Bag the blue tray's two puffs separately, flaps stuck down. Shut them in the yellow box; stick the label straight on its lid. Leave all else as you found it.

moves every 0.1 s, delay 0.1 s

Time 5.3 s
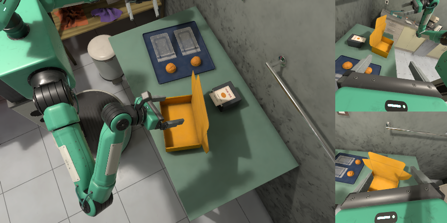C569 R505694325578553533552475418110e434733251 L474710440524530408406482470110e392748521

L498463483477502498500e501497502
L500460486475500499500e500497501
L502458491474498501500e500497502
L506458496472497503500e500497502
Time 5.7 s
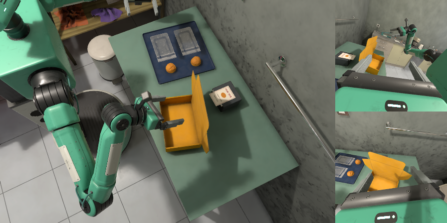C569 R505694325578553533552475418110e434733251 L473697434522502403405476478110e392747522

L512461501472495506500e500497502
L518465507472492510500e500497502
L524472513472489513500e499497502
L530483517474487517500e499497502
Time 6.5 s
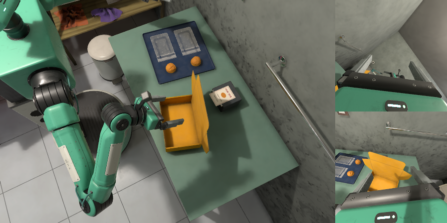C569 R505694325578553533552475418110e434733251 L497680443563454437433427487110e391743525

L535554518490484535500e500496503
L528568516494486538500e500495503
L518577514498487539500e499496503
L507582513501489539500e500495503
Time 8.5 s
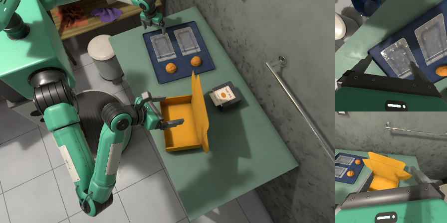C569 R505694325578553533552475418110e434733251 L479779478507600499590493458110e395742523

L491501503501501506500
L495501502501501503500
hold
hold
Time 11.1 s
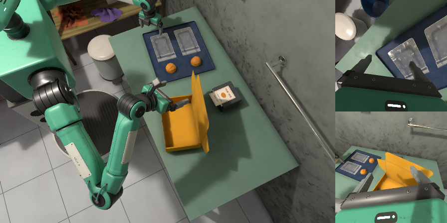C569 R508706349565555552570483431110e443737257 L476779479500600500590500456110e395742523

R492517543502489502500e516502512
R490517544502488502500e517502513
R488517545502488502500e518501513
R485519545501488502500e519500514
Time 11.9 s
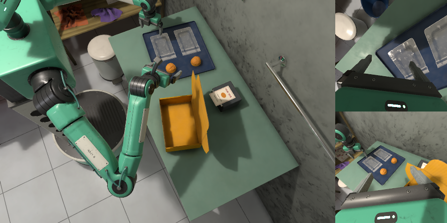C569 R498723388539556573591490459110e459736269 L476779480500600500590500456110e395742523

R474521537499488502500e518495514
R473521535499488502500e519490514
R472522532499488502500e518490514
R472523527498489502500e516490513
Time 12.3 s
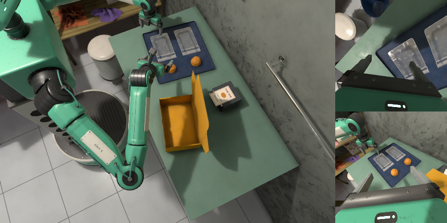C569 R489732402526558577596492473110e465734273 L476779480500600500590500456110e395742523

R472523523498489502500e515489514
R473523519497490502500e514489512
R474523516497491502500e514489511
R475522513497492502500e513487511
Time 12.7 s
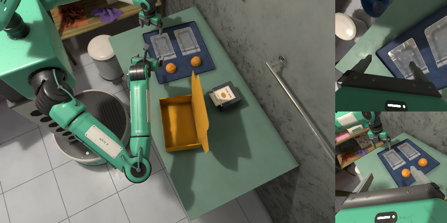C569 R478742412512561578599495489110e471729278 L476779480500600500590500456110e395742523

R477521510497492502500e511489509
R480520506497493502500e509489508
R482520504497494501500e509488507
R483518502497494501500e508489507
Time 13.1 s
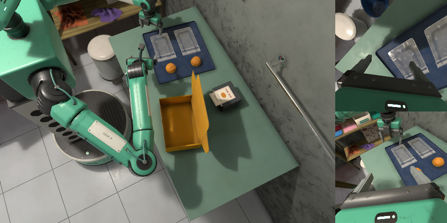C569 R469751416502564577600497500110e476724282 L476779480500600500590500456110e395742523

R485516501497495501500e508488507
R487514500497496501500e507490506
R489512499497497501500e506491505
R491510498498497501500e504493504
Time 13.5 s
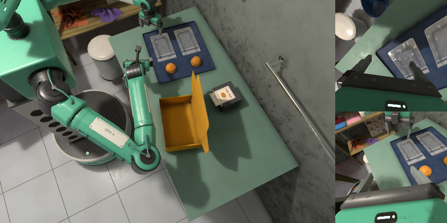C569 R462759417495568573600499508110e479719285 L476779480500600500590500456110e395742523

R493507498498498500500e503496503
R495505499e503496503
R496503500499499500500
hold
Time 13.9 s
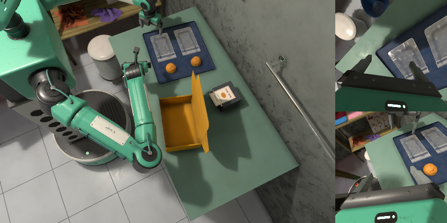C569 R460762416493569572599500510110e480717286 L476779480500600500590500456110e395742523

hold
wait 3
R498498499
hold
hold
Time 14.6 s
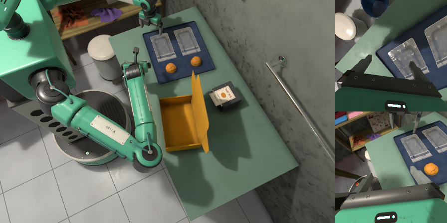C569 R459763416492570571599500511110e480717286 L476779480500600500590500456110e395742523

hold
L504511497500500500460
L508524494500501500460
L510530492500502500460
L510527493500502499460
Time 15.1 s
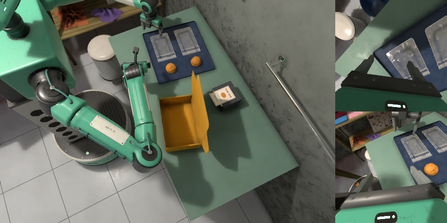C569 R459763416492570571599500511110e480717286 L477784478500600500589500455087e396743522

L506517495500501499472
hold
hold
hold
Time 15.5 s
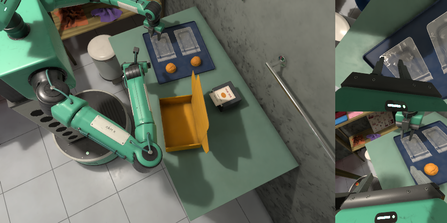C569 R460763416492570571599500511110e480717286 L480792476500600500589500454041e398746519

hold
L499501500
L499502500
L499503500
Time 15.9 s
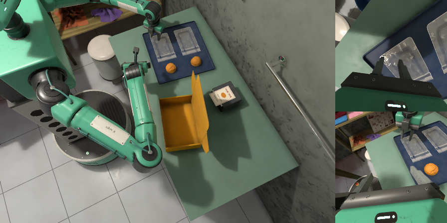C569 R459763416492570571599500511110e480717286 L480793476501600500589499454041e397746519

L499504500
L499504500
L499504500
L499504500
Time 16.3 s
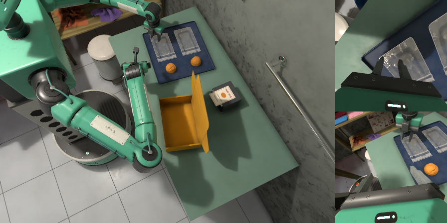C569 R459763416492570571599500511110e480717286 L481794476501600500589499454041e397747518

L499504500
L499504500
L499499500
hold
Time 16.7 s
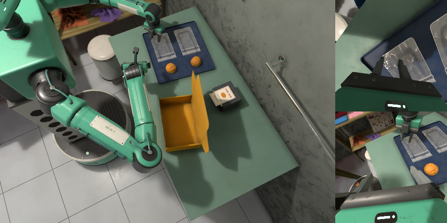C569 R459763416492570571599500511110e480717286 L480795476500600500589500454041e397747518

hold
hold
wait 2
L500499497
L501499493
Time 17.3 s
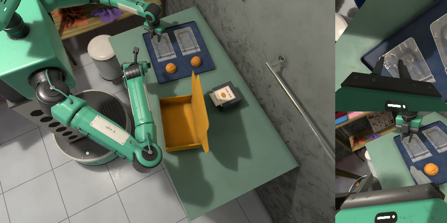C569 R459763416492570571599500511110e480717286 L481795476501600500589500454041e397747518

L502498491
L502496492
L499494497
L495494501
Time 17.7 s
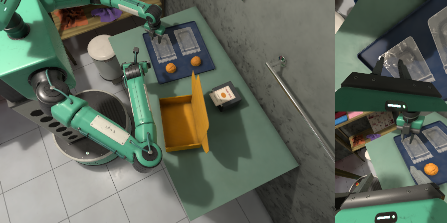C569 R459763416492570571599500511110e480717286 L482795473501600500589499454041e399748517

L489496506
L485499507
L488503506
L494505503
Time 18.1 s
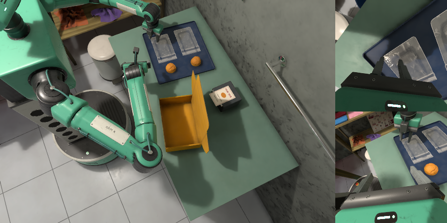C569 R459763416492570571599500511110e480717286 L478794475501600500589499454041e396747519

L498505500
L499504500
L499502500
L499502500
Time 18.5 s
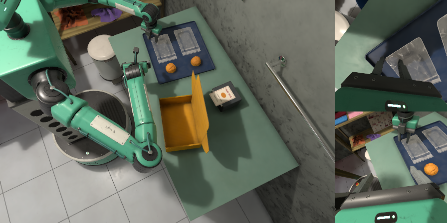C569 R459763416492570571599500511110e480717286 L477795475501600500589499454041e394748520

hold
hold
hold
hold
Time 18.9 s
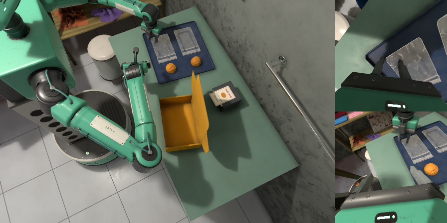C569 R459763416492570571599500511110e480717286 L477795475501600500589499454041e394748519

hold
hold
hold
hold
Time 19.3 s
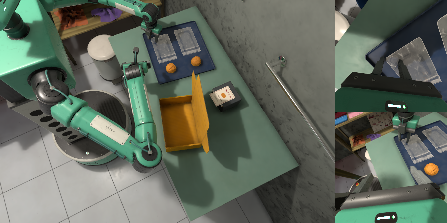C569 R459763416492570571599500511110e480717286 L477795475501600500589499454041e394748519

hold
hold
L499502500499500500493
hold
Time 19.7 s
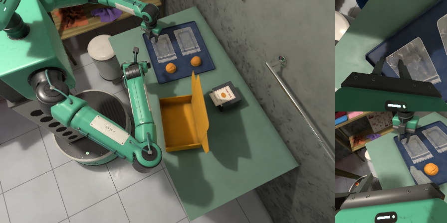C569 R459763416492570571599500511110e480717286 L477795475501600500589499454041e394748519

L499502500500500500493
hold
L499502500500500500493
hold
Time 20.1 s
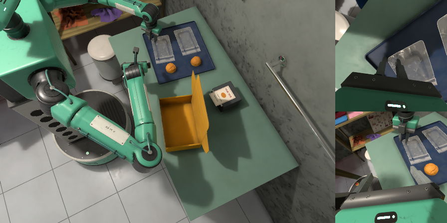C569 R459763416492570571599500511110e480717286 L477795475500600500589499454027e395748519

L499502500500500500493
hold
L499502500500500500495
hold
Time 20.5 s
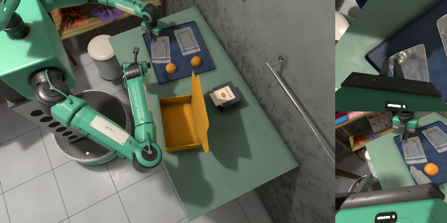C569 R459763416492570571599500511110e480717286 L477795475501600500589499454014e395748519

L498502500500500500497
hold
hold
hold
hold
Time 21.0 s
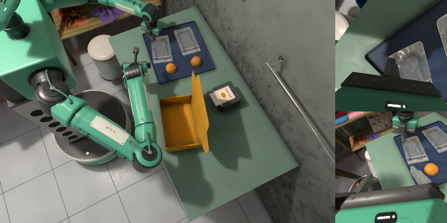C569 R459763416492570571599500511110e480717286 L477795475501600499589499454000e394748520

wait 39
L499498500
L501489499
L503480498
L504476497
L502480498
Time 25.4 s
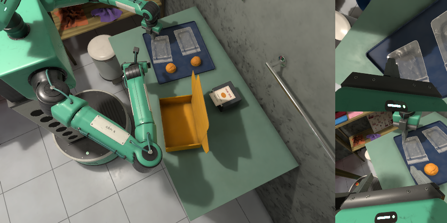C569 R459763416492570571599500511110e480717286 L478790475501600500589499454000e396747520

L501489499
hold
hold
hold
L498505502500504500520
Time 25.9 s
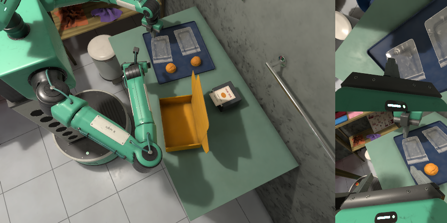C569 R459763416492570571599500511110e480717286 L479787474501600500589499454000e398745520

L497511503500508500540
L496514504500510500534
L497513503500510500500
L498508502
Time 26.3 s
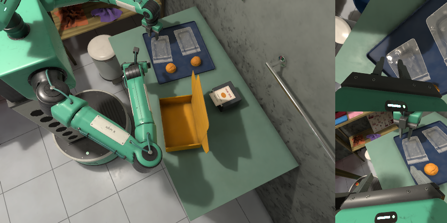C569 R459763416492570571599500511110e480717286 L478791476500600499583499444041e396746520

L499503501500502499500
hold
hold
hold
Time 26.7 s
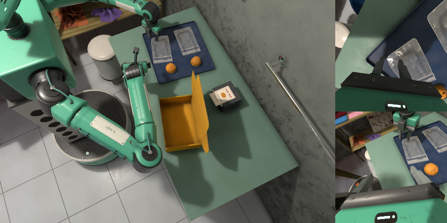C569 R459763416492570571599500511110e480717286 L478793476501600499581499441041e395746520

hold
L499500500
L499502500
L499504500
L499504500
L499504499
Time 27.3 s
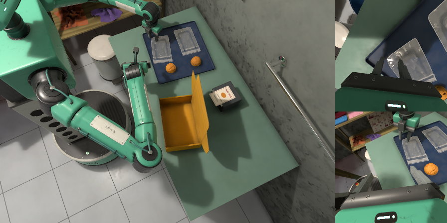C569 R459763416492570571599500511110e480717286 L478794476501600499581499441041e395746520

L499504499
L499504500
L499504500
L499499500
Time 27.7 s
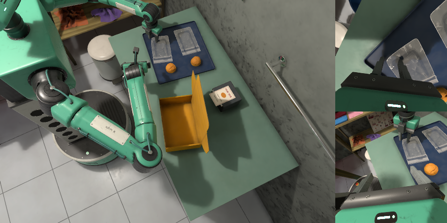C569 R459763416492570571599500511110e480717286 L478795476501600499581499441041e395747520

hold
hold
hold
hold
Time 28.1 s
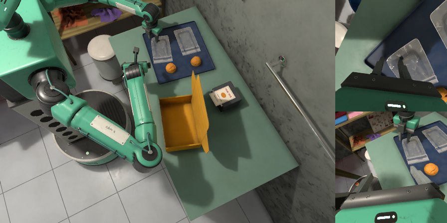C569 R459763416492570571599500511110e480717286 L478795476501600499581499441041e395747520

hold
hold
L499501500
L499502500
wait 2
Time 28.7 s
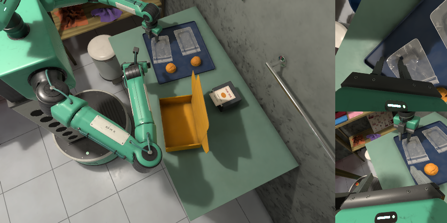C569 R459763416492570571599500511110e480717286 L478796476501600499581499441041e395747520

hold
hold
hold
hold
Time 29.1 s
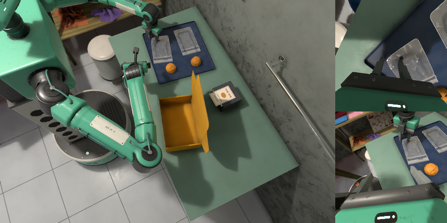C569 R459763416492570571599500511110e480717286 L478796476501600499581498441041e395747520

hold
L498503501500500500500
hold
hold
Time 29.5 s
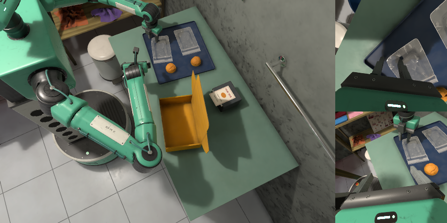C569 R459763416492570571599500511110e480717286 L478796476502600499581498441041e395747520

hold
hold
hold
hold
hold
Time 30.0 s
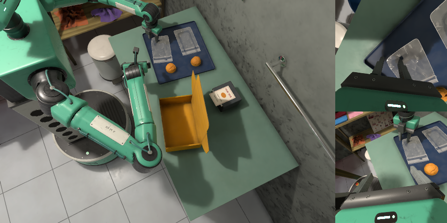C569 R459763416492570571599500511110e480717286 L478796476502600499581498441041e395747520

hold
hold
hold
L499503500500500500493
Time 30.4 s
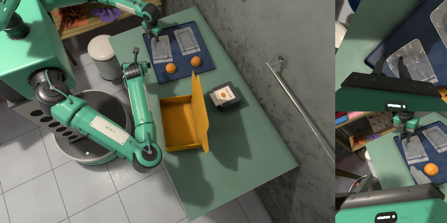C569 R459763416492570571599500511110e480717286 L478796476502600499581498441041e395747520

hold
hold
hold
hold
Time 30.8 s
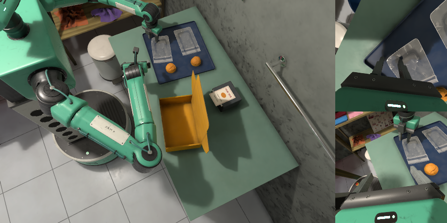C569 R459763416492570571599500511110e480717286 L478796476502600499581498441041e395747520

hold
L498503501500500501493
hold
L498503501500500500493
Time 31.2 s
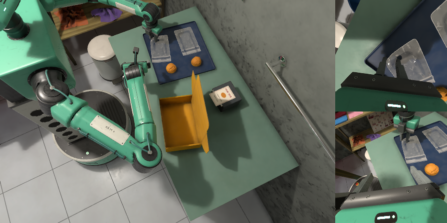C569 R459763416492570571599500511110e480717286 L478796476501600498581498441027e395747520

hold
L498503501501500501493
hold
L498503501500500500495
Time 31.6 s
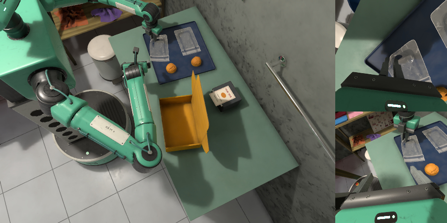C569 R459763416492570571599500511110e480717286 L478795476501600499580498441014e395747520

L498503501500500500500
L497503501500500501497
hold
L498503500501500500497
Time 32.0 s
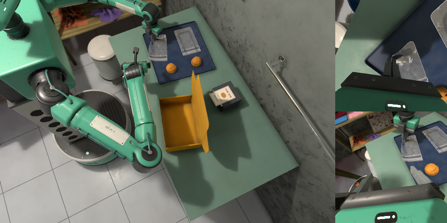C569 R459763416492570571599500511110e480717286 L478795476501600498580498441002e395747520

hold
hold
hold
hold
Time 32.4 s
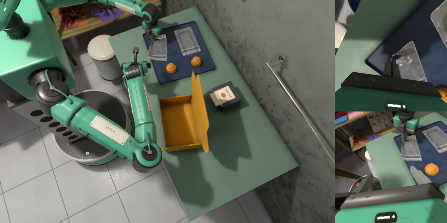C569 R459763416492570571599500511110e480717286 L478795476502600499580498441002e395747520

hold
hold
L500494499
L501485498
L503477497
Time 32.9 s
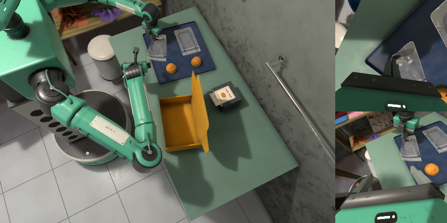C569 R459763416492570571599500511110e480717286 L478795476501600499580498441002e395747520

L503477497
L502485498
hold
hold
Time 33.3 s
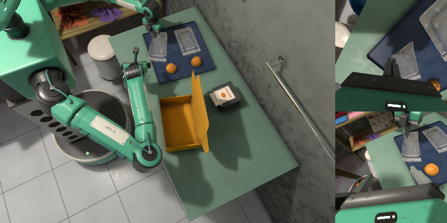C569 R459763416492570571599500511110e480717286 L479787475501600499580498441002e398744520

hold
hold
hold
hold
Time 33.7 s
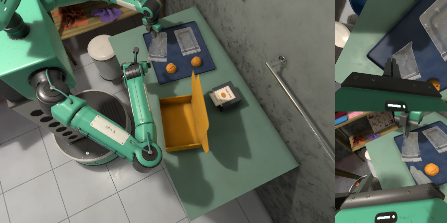C569 R459763416492570571599500511110e480717286 L479787475501600499580498441002e398744520

R499500500500500500460 L502486498500499496500
R498500500500500500460 L505471496502499492500
R498499500500500500460 L505460494503498487500
R498499500500500500460 L503457493503497484500
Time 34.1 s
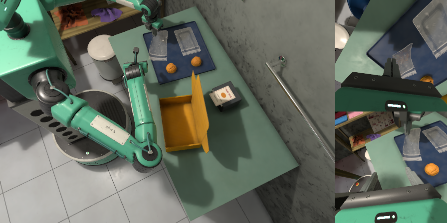C569 R459763416492570571599500511070e480717286 L481777473512599502581491442002e398741522

R499499501500500500460 L498463495502497483500
R499500501500500499460 L494473497502496484500
R499499500500500499470 L490480498501496484500
R499499500 L487482498501495484500
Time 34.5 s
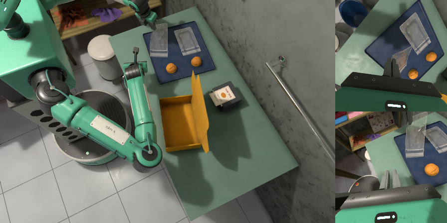C569 R459763416492570571599500511000e480717286 L480766472533594506580476445002e394740525

L484483498500495484500
L483484498500495484500
L481486499498495486500
L480486499497495488500
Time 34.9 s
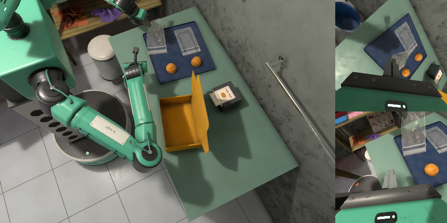C569 R459763416493570571599500511000e480717286 L474759471553584509576457451002e385741530

L474487499493495492500
L469489498489496495500
L466492498486497500500
R498501502501500500500 L465496498484499504500
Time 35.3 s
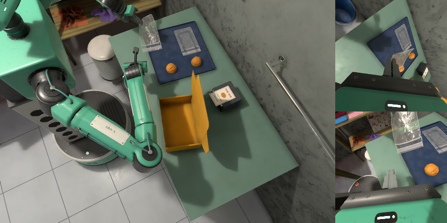C569 R459763416492570571599500511000e480717286 L462754470561579503574444462002e374743534

R495511512505500501500 L465502497482500506500
R491522524508500501500 L465508497482501507500
R488527531510500501500 L467515498483502508500
R489525529510500501500 L469520499485502508500
